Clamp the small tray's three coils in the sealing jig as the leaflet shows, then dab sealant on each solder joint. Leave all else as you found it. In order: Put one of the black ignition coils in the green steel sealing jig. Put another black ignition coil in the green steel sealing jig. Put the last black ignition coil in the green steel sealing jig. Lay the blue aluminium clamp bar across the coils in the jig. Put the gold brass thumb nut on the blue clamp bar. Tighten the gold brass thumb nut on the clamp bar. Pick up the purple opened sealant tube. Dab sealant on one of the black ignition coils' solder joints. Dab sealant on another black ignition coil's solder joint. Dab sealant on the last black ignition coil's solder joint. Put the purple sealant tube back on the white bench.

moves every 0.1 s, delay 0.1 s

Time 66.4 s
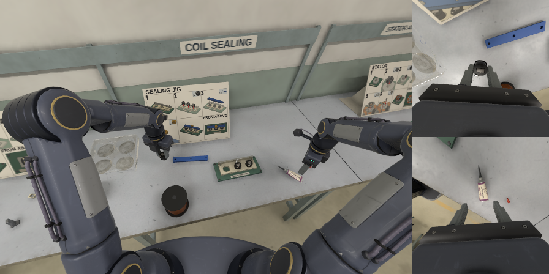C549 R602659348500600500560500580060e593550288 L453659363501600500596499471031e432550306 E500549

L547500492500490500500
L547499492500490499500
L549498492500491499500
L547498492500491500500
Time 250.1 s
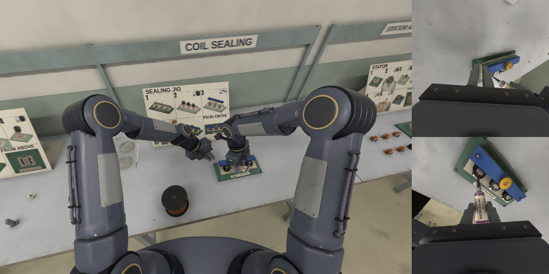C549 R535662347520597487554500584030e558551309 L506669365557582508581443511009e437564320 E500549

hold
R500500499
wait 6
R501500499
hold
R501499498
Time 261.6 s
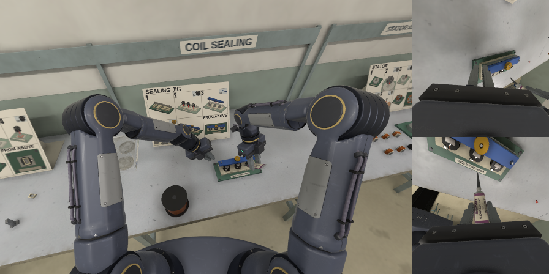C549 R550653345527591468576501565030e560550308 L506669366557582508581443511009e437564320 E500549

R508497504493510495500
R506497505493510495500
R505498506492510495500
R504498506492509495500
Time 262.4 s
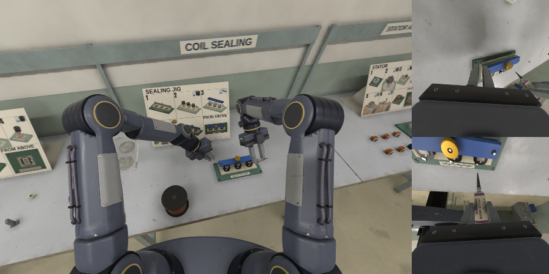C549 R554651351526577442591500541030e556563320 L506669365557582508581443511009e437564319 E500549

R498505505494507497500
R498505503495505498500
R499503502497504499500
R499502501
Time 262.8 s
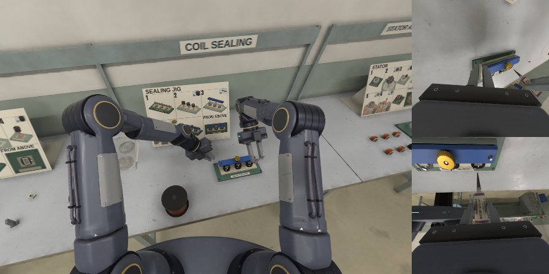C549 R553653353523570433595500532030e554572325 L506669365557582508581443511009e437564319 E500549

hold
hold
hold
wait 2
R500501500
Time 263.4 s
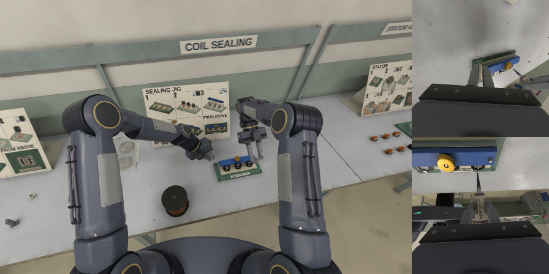C549 R553654353522570432595500531030e554573326 L506669365557582508581443511009e437564319 E500549

R501501500499500500500
R501502500
R501501500
R500501500
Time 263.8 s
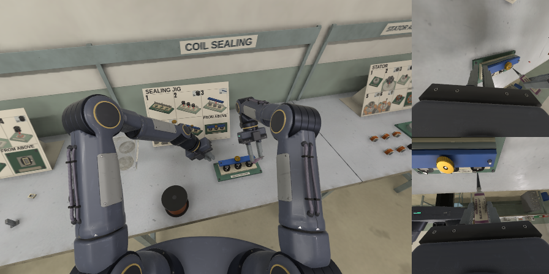C549 R553655354522570432595500531030e554574327 L506669365557582508581443511009e437564319 E500549

hold
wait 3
R500500499
hold
hold
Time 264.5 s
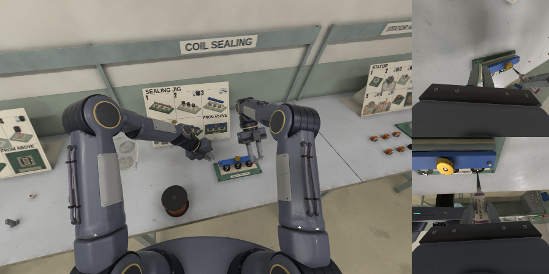C549 R553655354522570432595500531030e553575327 L506669365557582508581443511009e437564319 E500549

R500500499
hold
R500501499
hold
hold
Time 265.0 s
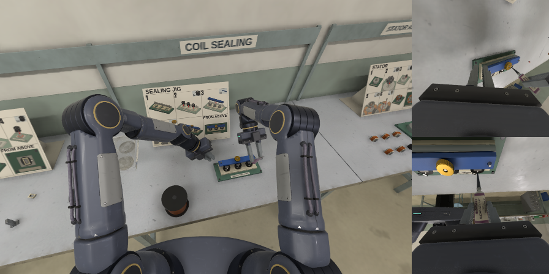C549 R553656354522569432595500531030e553575327 L506669365557582508581443511009e437564319 E500549

hold
hold
R500500499
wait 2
R499500498
hold
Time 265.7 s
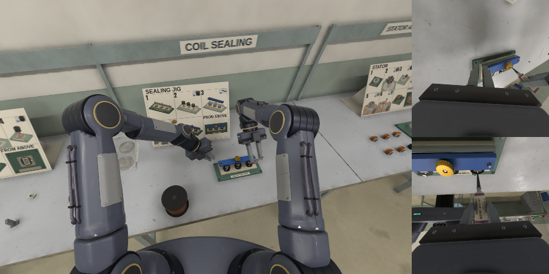C549 R553656354522570432595500531030e553576328 L506669365557582508581443511009e437564319 E500549

hold
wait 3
R500500500
hold
hold
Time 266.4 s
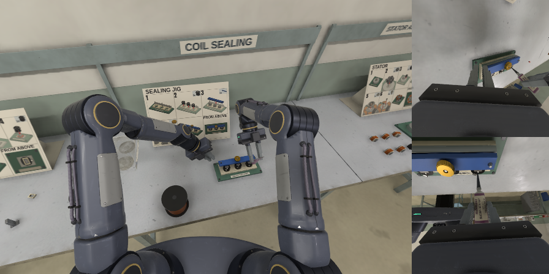C549 R553656354522569431595500531030e553576328 L506669365557582508581443511009e437564319 E500549

R500501499501500500500
hold
hold
R500501500501500500490
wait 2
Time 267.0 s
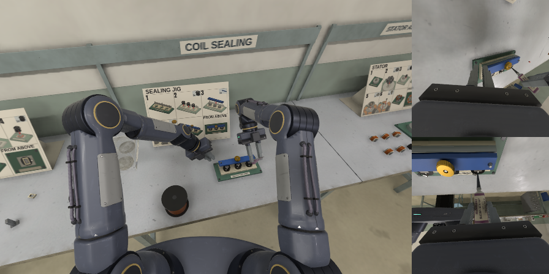C549 R553656354522570432595500531030e553576328 L506669365557582508581443511009e437564320 E500549

hold
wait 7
R500501499500500500508
hold
hold
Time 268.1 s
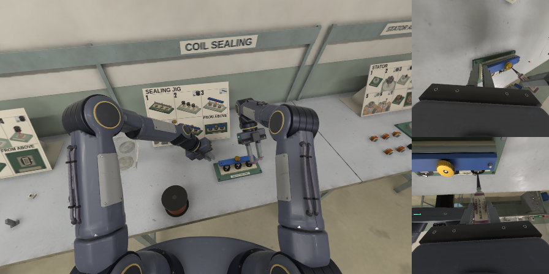C549 R553656354522569431595500531029e553576328 L506669366557582508581443511009e437564320 E500549

R500501499501500500500
hold
hold
R500501500501500500490
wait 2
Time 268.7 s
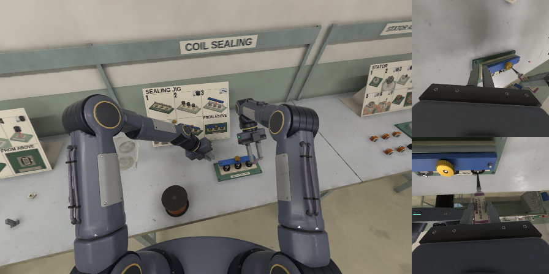C549 R553656354522569432595500531030e553576328 L506669365557582508581443511009e437564320 E500549

hold
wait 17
R500501499500500500508
hold
hold
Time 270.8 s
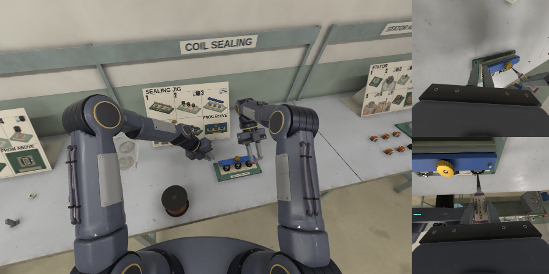C549 R553656354522569432595500531029e553576328 L506669366557582508581443511009e437564320 E500549

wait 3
R500499499
R500498500
R500496499
R500495499
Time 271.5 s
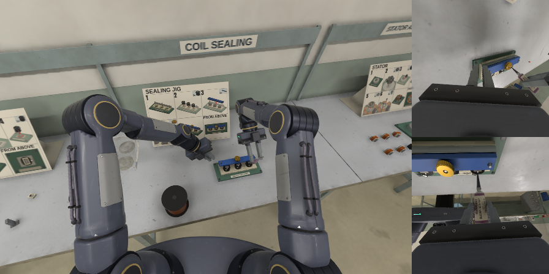C549 R553656354522569432595500531030e553576328 L506669365557582508581443511009e437564319 E500549

R501496499
R501497499
hold
hold
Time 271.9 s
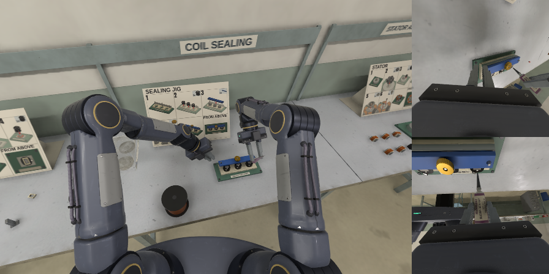C549 R553655354522570432595500531030e553575327 L506669365557582508581443511009e437564319 E500549

hold
hold
hold
R500499499500500500490
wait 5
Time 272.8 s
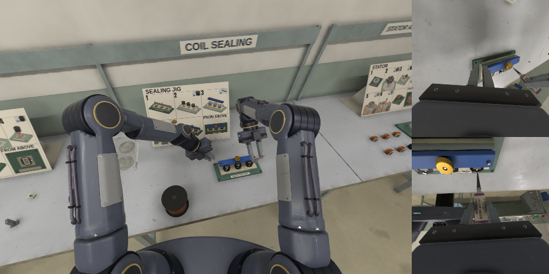C549 R553654354522569432595500531029e553575327 L506669365557582508581443511009e437564319 E500549

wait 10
R499499499501500500508
hold
R500499498500500500500
hold
R500499499
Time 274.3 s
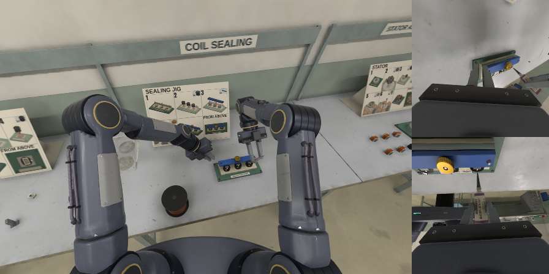C549 R553654354522570432595500531029e553574327 L506669365557582508581443511009e437564319 E500549

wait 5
R500499499500500500490
hold
hold
hold
hold
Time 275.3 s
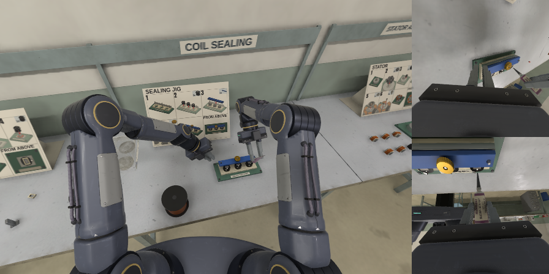C549 R553654354522570432595500531030e553575327 L506669365557582508581443511009e437564319 E500549

hold
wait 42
R500500499500500500508
hold
hold
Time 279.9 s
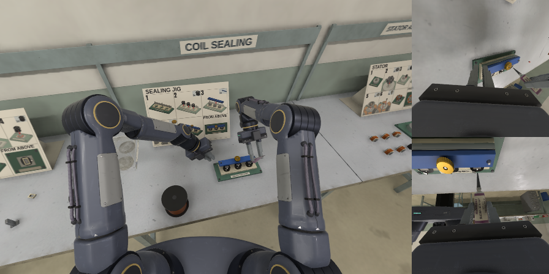C549 R553654354522570432595500531029e553575327 L506669365557582508581443511009e437564319 E500549

hold
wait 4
R500501499
R500502499
R500502499
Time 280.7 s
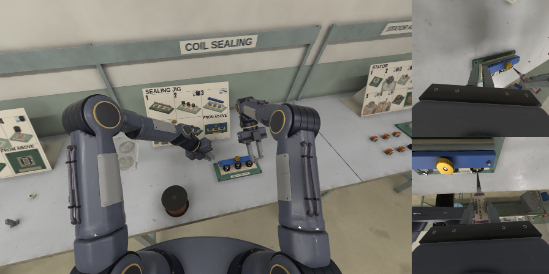C549 R553655354522570432595500531030e553575327 L506669365557582508581443511009e437564319 E500549

R500501500
R499501500
R499501499
hold
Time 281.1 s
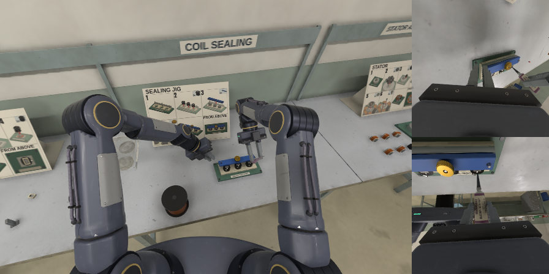C549 R553656355522570432595500531030e553576328 L506669365557582508581443511009e437564319 E500549

R500500499
hold
hold
R500499499500500500490
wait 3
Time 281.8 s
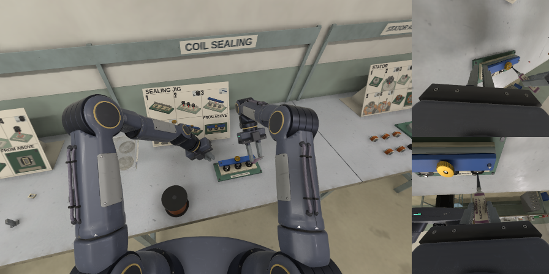C549 R553656355522569432595500531030e553576328 L506669365557582508581443511009e437564319 E500549

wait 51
R500499499501500500508
hold
R500499499500500500500
hold
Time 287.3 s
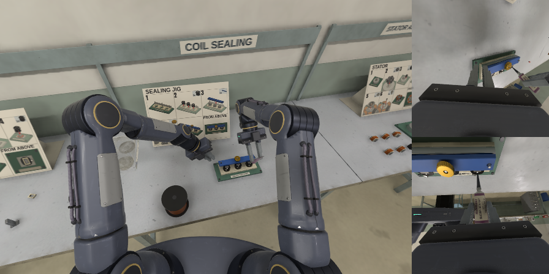C549 R553656355522570432595500531029e553575327 L506669365557582508581443511009e437564319 E500549

hold
hold
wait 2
R503489497
R507480494500499500500
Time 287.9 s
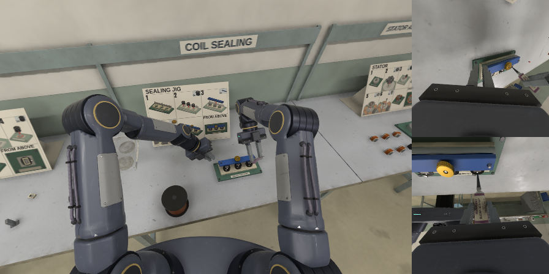C549 R553656355522570432595500531030e553576328 L506669365557582508581443511009e437564319 E500549

R514483492499494499500
R521494492497488499500
R528500494497484499500
R532501495497483499500
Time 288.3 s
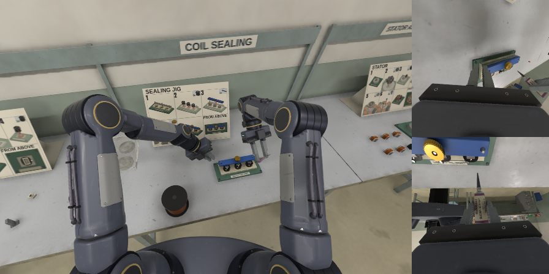C549 R559651352529568433592500539030e555571325 L506669365557582508581443511009e437564320 E500549

R534501496497483498500
R535502496497484498500
R533502497497484498500
R530503497498484499500
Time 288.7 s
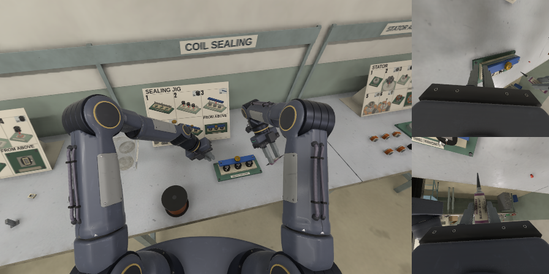C549 R573651351545565439580501560030e557568323 L506669365557582508581443511009e437564319 E500549

R524504497501487502500
R519505497504491506500
R515505498508495510500
R513505498510498512500
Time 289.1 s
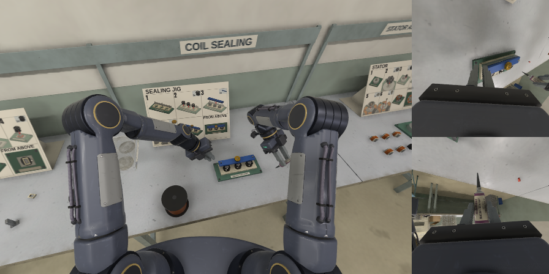C549 R584654350554566449567503574030e561564320 L506669365557582508581443511009e437564319 E500549

R512505499511499513500
R512506499510499513500
R511505499510499513500
R511505499511499513500
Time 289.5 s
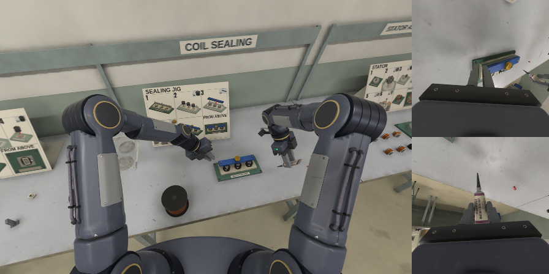C549 R589656350542582461564504576030e570558313 L506669365557582508581443511009e437564320 E500549

R510505499511499513500
R510505499510499513500
R509505499510499514500
R509505499511499513500
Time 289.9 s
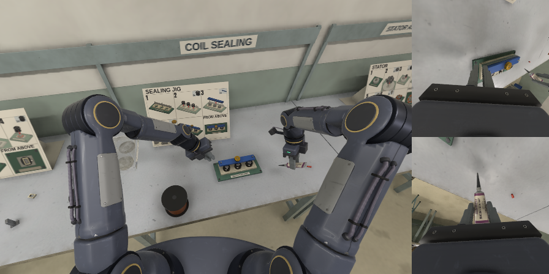C549 R594659350525593475562504578030e580554304 L506669365557582508581443511009e437564320 E500549

R509505499511499513500
R507505499510498513500
R506506499510498513500
R506506499511499513500
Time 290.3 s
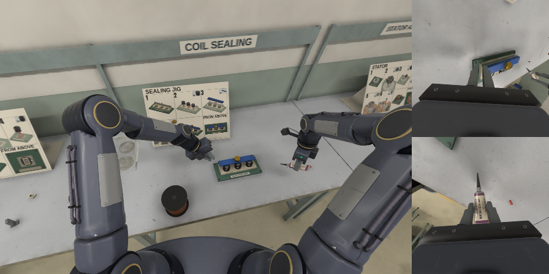C549 R597661350507599489560504580030e589553296 L506669366557582508581443511009e437564320 E500549

R504506499511499513500
R504506500511499513500
R503507500510499513500
R502508500510499513500
